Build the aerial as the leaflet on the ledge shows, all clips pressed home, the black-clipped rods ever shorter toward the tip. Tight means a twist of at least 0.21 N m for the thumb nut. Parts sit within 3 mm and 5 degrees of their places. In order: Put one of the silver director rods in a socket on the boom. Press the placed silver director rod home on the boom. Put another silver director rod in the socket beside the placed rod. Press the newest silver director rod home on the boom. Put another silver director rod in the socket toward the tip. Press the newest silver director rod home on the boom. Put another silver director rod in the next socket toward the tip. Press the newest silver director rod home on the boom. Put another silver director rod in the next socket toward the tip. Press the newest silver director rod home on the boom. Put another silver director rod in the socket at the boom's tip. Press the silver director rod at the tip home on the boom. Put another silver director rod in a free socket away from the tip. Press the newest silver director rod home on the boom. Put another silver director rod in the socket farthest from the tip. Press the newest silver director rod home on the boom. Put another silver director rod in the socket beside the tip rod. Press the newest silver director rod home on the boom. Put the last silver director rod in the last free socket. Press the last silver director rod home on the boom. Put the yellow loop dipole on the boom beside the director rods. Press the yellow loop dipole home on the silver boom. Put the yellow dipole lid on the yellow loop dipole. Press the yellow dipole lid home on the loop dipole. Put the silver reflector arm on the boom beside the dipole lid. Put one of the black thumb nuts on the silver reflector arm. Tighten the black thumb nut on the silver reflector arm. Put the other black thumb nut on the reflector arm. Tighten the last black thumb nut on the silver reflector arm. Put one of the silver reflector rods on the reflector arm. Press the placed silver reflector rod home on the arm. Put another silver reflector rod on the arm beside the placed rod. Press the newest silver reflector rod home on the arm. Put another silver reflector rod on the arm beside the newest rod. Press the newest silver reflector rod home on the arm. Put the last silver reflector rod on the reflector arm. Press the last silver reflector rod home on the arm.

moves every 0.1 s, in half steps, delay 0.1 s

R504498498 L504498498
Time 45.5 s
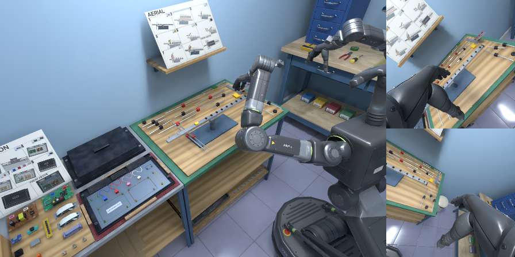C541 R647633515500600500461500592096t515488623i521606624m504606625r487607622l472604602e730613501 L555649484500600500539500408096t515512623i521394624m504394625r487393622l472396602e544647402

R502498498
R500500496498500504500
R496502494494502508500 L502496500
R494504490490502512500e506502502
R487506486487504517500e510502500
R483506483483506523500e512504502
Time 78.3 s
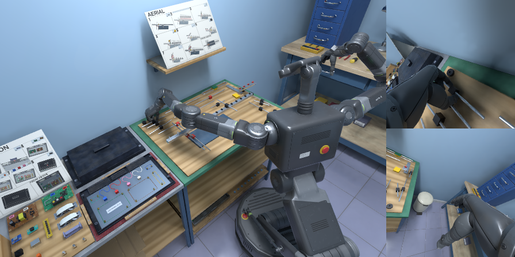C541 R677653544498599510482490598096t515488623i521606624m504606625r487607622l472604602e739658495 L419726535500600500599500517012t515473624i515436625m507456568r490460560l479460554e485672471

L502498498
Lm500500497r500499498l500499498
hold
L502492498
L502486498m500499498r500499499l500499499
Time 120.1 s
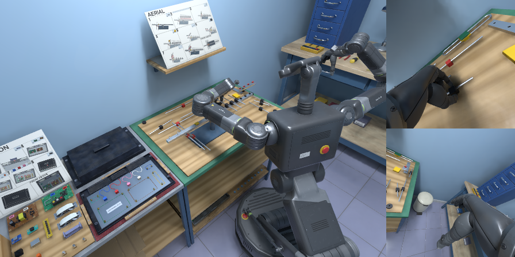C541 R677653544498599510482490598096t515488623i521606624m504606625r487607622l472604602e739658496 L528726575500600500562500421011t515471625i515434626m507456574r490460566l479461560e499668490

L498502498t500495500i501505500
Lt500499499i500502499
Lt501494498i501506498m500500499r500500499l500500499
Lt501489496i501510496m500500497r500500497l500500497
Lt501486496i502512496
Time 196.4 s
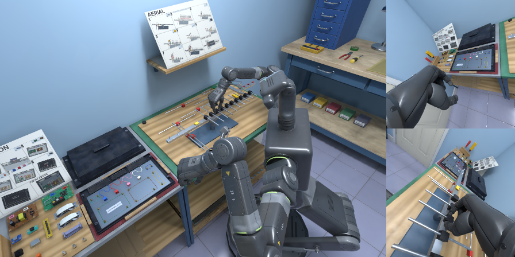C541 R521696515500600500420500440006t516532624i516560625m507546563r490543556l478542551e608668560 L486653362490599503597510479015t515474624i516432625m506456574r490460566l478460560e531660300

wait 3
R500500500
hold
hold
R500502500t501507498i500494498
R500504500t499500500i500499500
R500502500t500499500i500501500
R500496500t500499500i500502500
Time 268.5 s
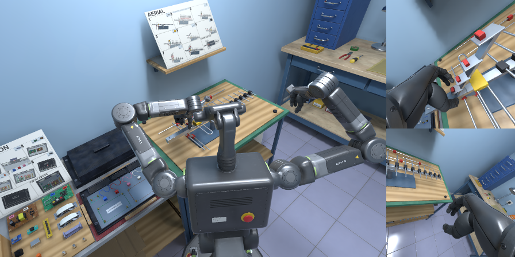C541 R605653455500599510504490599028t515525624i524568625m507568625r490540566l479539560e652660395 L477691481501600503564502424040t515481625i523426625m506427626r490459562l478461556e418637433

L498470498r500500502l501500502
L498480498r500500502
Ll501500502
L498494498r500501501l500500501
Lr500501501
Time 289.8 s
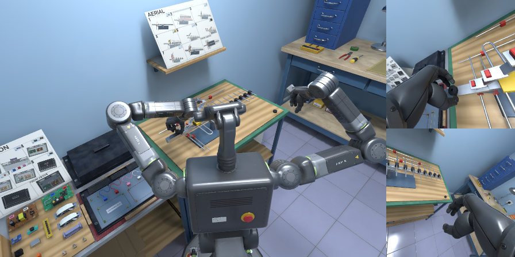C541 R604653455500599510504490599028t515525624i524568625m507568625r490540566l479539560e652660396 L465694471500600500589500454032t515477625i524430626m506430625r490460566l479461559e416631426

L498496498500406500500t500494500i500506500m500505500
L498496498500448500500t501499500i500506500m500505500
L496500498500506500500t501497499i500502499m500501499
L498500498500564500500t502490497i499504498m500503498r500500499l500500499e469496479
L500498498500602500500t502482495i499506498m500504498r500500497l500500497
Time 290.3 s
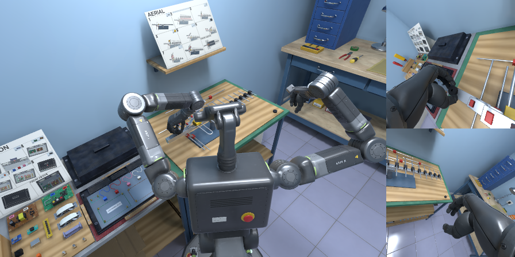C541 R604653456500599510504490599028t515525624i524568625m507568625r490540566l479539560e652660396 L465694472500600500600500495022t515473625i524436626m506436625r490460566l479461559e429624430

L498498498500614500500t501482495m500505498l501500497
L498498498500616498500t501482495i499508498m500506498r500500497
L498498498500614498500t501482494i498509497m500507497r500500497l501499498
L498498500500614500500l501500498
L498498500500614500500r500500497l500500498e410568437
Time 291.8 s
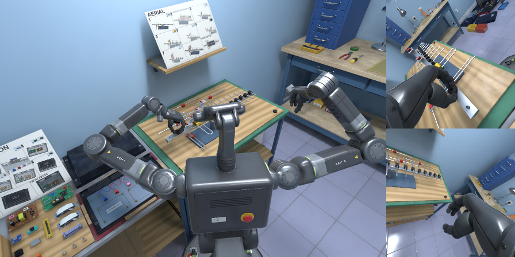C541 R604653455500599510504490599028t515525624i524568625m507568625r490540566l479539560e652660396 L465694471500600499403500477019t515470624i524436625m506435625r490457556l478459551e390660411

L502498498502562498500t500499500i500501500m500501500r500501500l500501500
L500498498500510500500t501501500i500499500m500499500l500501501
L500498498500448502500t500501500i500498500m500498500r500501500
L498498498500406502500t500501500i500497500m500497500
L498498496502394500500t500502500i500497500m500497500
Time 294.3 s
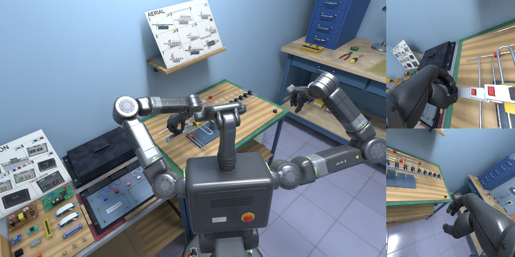C541 R605653455500599510504490599028t515525624i524568625m507568625r490540566l479539560e652660396 L466694471500600500592500460020t516471624i524436625m506436625r490460564l479461557e423626428

L498498498500614500500r500500497l501499498
L498498498500614500500t500483495r500500497l500500498e404554438
L498498498500616498500t499488496i499505498m500505498r500500497l500500498
L500498498500612500500t499487496i499506498r500499497l500500498e417566435
L498498498502606500500t500486496m500506498l500499498
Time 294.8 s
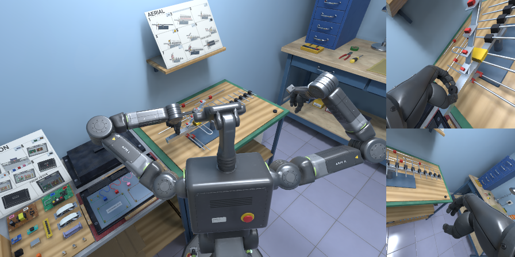C541 R604653455500599510504490599028t515525624i524568625m507568625r490540566l479539560e652660396 L466694471500600499512499401020t515471624i524436625m506436625r490460559l479461554e400637413

L500498498500598498500t500484495i499507498m500507497r500499498
L500498500500596498500i498508498m500508497l500499499
L500498500500592500500r500499499l500499499
L500496500500592500500e493544514
Re500500500 L500498500500598500500e501558536
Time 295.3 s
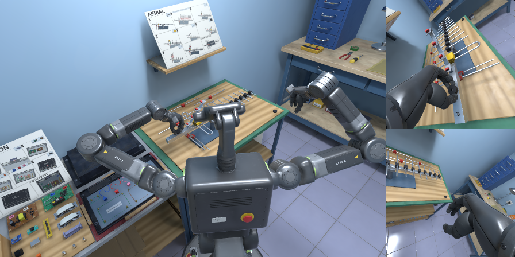C541 R604653455500599510504490599028t515525624i524568625m507568625r490540566l479539560e652660396 L465694471499600500432499427020t515470624i523436625m506436625r490459557l478459552e389652404

L500498498500602500500i499508498r499499499l500499499e512556550
L500498498500608500500
L500498498500602500500
L500496498500566498500
hold
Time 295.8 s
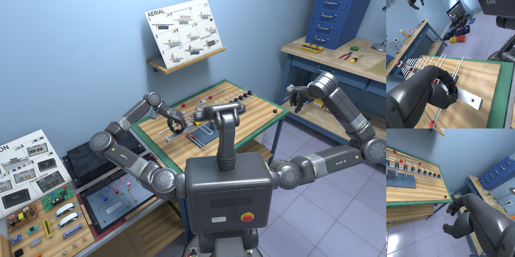C541 R604653456500599510504490599028t515525624i524568625m507568625r490540566l479539560e652660395 L465694472500600500401500510019t515471624i524436625m506437625r490458556l478458551e395663419

hold
Lt499489497i499505498m500505498r500499500
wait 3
L502496498
hold
hold
L500496498500506500500t500491498i500504499m500504499
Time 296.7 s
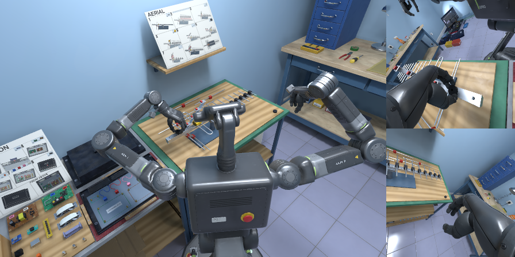C541 R604653455500599510504490599028t515525624i524568625m507568625r490540566l479539560e652660395 L466694472500600500401500511020t515471624i524436625m506436625r490457556l478458551e395663420

L500496498500502500500t500497500i500501500m500501500
L500496498500460502500t500501500i500499500m500499500
L500496498500414502500t500501500i500498500e466486443
L498498496502396500500t500501500i500498500m500498500
L500498496502398498500t501502500i500498500m500497500
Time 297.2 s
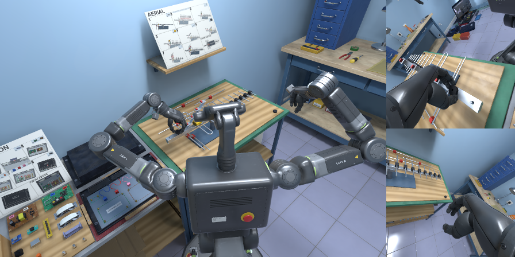C541 R604653456500600510504490599028t515525624i524568625m507568625r490540566l479539560e652660396 L466694472499600499401499484024t514474625i524434625m506435625r490457556l478458551e392661415

L500498498502402500500t500503500i500498500m500496500
L500498500500404500500r500501501l500500501e497474482
L500500498500402498500t500502500i500498500r500502503l500502504
L500498498500402498500r500503504l500501503
L500498500500400500500i500498500r500501506l501501504e531458539
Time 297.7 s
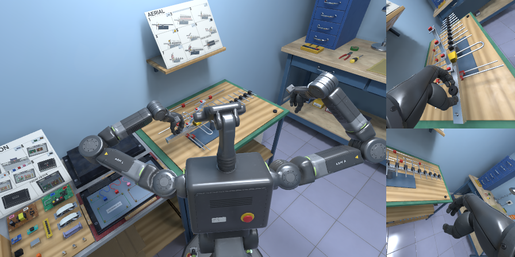C541 R604653455500599510504490599028t515525624i524568625m507568625r490540566l479539560e652660396 L466694471500600500460500409031t514477625i524431625m506430625r490459558l478459553e390655408

L500498502500394500500l500500503
L500498500500388500500m501499500r500501503l500500503e567436566
L500500500500384502500r500500502
L500498500500384502500r500500502l501500502e595432568
L500498498498384502500r500500502e608412548
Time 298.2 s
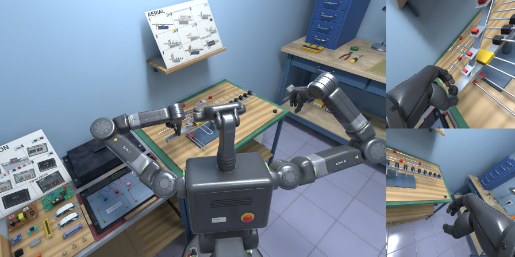C541 R604653455500599510504490599028t515525624i524568625m507568625r490540566l479539560e652660396 L466694471500600500544500410032t514477625i524430625m506430625r490460564l478459557e402643421

L498498498498382500500t501496500i500502500m500503500l501501502e613402526
L498496498500382500500t501494500i500507500m500508500e607424520
L498496498500390502500t500494500i500510500m500505500e591450519
L498498498500426502500t500495500i500504500m500505500e560472512
L498498498500474500500t500498500i499500500m500502500
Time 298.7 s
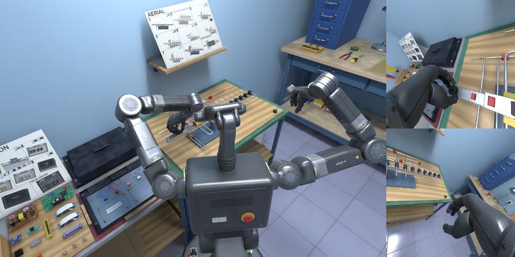C541 R605653455500599510504490599028t515525624i524568625m507568625r490540566l479539560e652660396 L466694471500600500600500493023t515472625i524435625m507434626r490460566l479460559e428624429

L498500498500536498500t502492498i499502499m499504498r500500499l500500499e487490484
L498500498500588498500t503487496i499505498m499506497r500500497l500500497
L498498496500610500500e425516463
L498498498500614500500t501486496i499507498m500507498r500500497l501499497
L498498500500616500500t499485496i498508498r500500497
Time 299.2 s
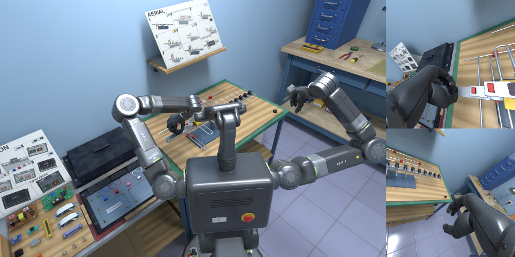C541 R605653455500599510504490599028t515525624i524568625m507568625r490540566l479539560e652660396 L466694471500600499585500448020t517470624i524435625m506436625r490460563l479460557e417625422

L498498500500616498500t499484495i498509498m500508497l501499498e400548440
L500498498500614498500t499488497i499506499m500506498r500500497l500500498
L500498498502614500500t499486496i499507499l500500498
L500498498502608500500t500488496i499506498r500499497l500500498e430570445
L500498498500600500500l500499498
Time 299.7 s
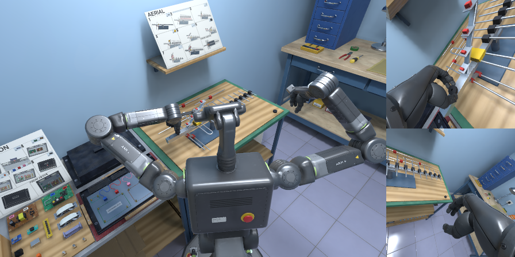C541 R604653455500599510504490599028t515525624i524568625m507568625r490540566l479539560e653660395 L466694471500600499508500400020t515471624i524436626m506436625r490460559l479459554e398638410

L500498498500594500500t500486496i499507498m500507497r500499498
L500498498500592498500t500488497i499506499m500506498r500499499l500499499
L500498498500590498500t500485496i499507498m500507497e486550509
L500498500500594500500t500486496i499506498m501506498r499499499l500500499e497556532
L500498498500598500500t500487497r499499499e506558550
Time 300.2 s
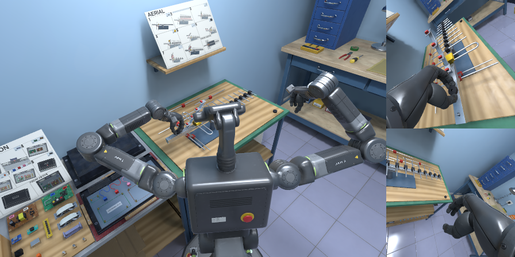C541 R604653455500599510504490599028t515525624i524568625m507568625r490540566l479539560e652660396 L466694471500600499430500429020t515471624i524437625m506436625r490459557l478458551e389652404

L500498498500606500500r500498499
L500498498500610500500i499505499
L500498498502584500500t500494498i500502499m500503499r499500500
L500498498502542500500t500500499i500500499m499500500r500501500
L500498498500482500500t500501500i500499500m500499500
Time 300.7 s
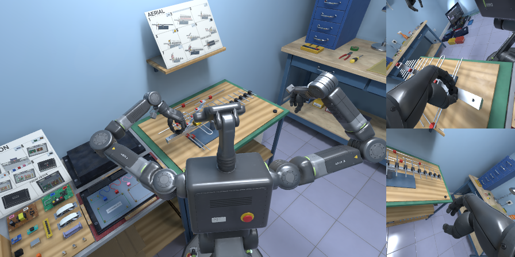C541 R604653456500599510504490599028t515525624i524568625m507568625r490540566l479539560e652660396 L466694472500600500400500509021t515472625i524436625m507436625r490457556l478458551e394661419

L500498498500426502500t499501500i500498500m500498500e470488449
L498498496500398502500t500501500i500497500m500497500
L498498496502396500500t500503500i500496500m500496500e474476439
L500500498502400500500t501504500m500496500r500502503l501502502
L500496500502404500500t500502500i500497501m500497500r500502506l501502505
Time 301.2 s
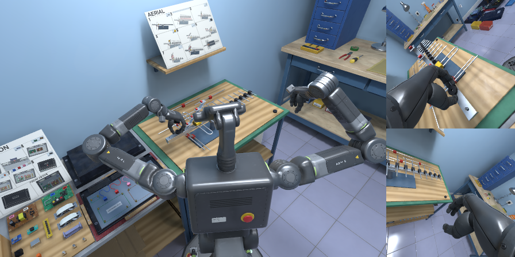C541 R604653455500599510504490599028t515525624i524568625m507568625r490540566l479539560e653660395 L465694471499600500416499446029t515476624i524432625m506432626r490458556l478458551e389657407

L500500500500404498500l500501504e504474492
L500498500500404498500l500501506
L500498500500404500500r500500502
L502496500500398500500r500500502e544444546
L500498498500392500500r500500502
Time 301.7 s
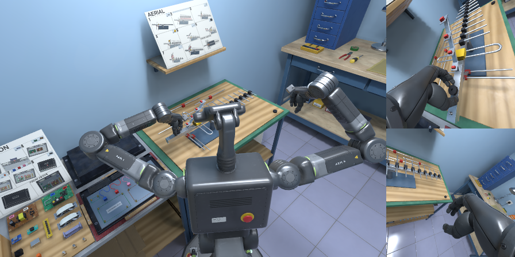C541 R604653455500599510504490599028t515525624i524568625m507568625r490540566l479539560e652660396 L465694471500600499479499402033t515477624i524430626m506429626r490460562l478461558e391650408

L500498498500386502500r500500502l501500501e579428567
L500500500500384502500r500500502e595426566
L500498500500384502500r500500502e598436560
L500500498500384500500t500499500i500503500m500501500e604436546
L498500498498384500500t500495500i500507500m500506500e605434532
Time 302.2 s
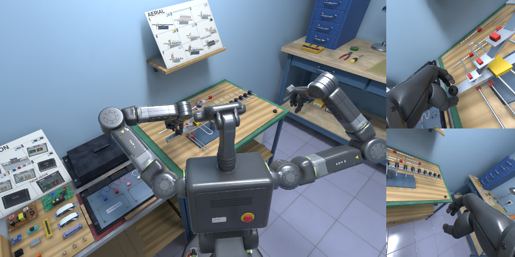C541 R605653455500599510504490599028t515525624i524568625m507568625r490540566l479539560e652660396 L466694472500600500571500430033t515477624i524430626m506429626r490460565l479461560e411633424

L498496498498384500500t500495500i500507500e597448524
L500496498500410500500t500495500i500507500m500506500
L498498498500452500500t500495500i499503500m500506500
L498500496500512500500t501500500i499504499m500502499
L498500496500570500500t502493498i499506498m500504498r500500499l500500499e467496477
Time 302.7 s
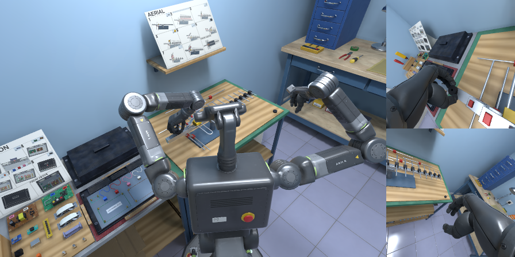C541 R605653456500599510504490599028t515525624i524568625m507568625r490540566l479539560e652660396 L466694472500600500600500506022t514472625i525436627m506435626r490460566l479461560e430624430

L500498496500604500500t501486496i499508497m500506497r500500497l500500497
L500498498500614500500t501481495i498511497m500508497l501500497
L500498498500616500500t500483495r500500497
L498498498500616498500r500500497l501499497
L498498498500614498500t500485495i498510496m500507497r500500497
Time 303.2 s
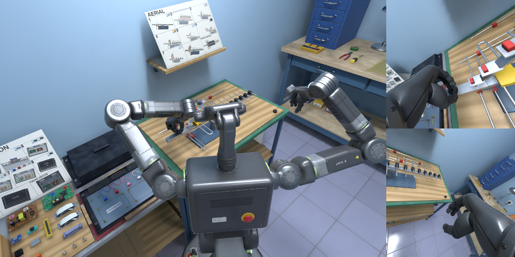C541 R604653455500599510504490599028t515525624i524568625m507568625r490540566l479539560e652660395 L466694472500600500571500429019t516471624i524437626m506436625r490460563l479461557e414627421

L500498498500614500500t500483495i498511496m500508497r500500497l500500498
L500498498500610500500r500500497l500500498e426568441
L500498498500604498500i498510497l500500498
L498498498500596498500r500499498l500499498
L498498498500594498500e473540477
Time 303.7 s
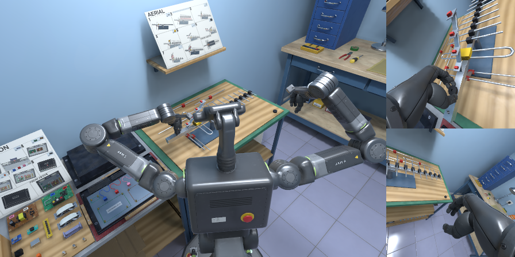C541 R604653455500599510504490599028t515525624i524568625m507568625r490540566l479539560e652660396 L466694471499600499478499402019t514471624i524438626m506436625r491460558l479460553e393644406

L500498498500594500500e484542499
L500498498500594500500r499499499l500499499e493558524
Re500500500 L498498498500598500500t501484495m499507497e504566544
L498498498500604500500t501488497i499507498m500505498r499499499l500499499
L500498498500608500500t501487496i498508497m500506497r500498499
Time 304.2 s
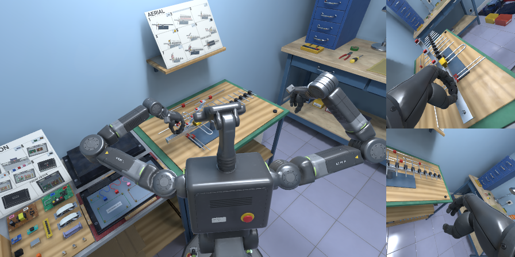C541 R604653455500599510504490599028t515525624i524568625m507568625r490540566l479539560e652660395 L466694471499600500412499453019t514471624i524438626m506436625r490459557l478459551e389658409

L500498498500592498500t501485495i498509497m500507497
L500498498500552498500t501488497i499508498m500505498
Lt501486496i499508498m500505498
Lt501484495m500506498
Lt500487497i498507498m500504499
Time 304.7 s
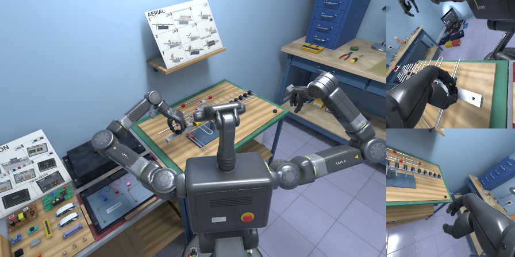C541 R604653456500599510504490599028t515525624i524568625m507568625r490540566l479539560e652660396 L466694471500600500401500512020t515472624i525438626m506437625r490457556l478458551e395662420

L500498498500502500500t500493498i499504499m500502499
L500498498500506500500t500499500i500501500m500501500
L500498498500486502500t500501500i500499500m500499500
L500498498500440502500t500501500i500498500m500498500
L498498498502406500500t500501500i500498500m500497500e464488437
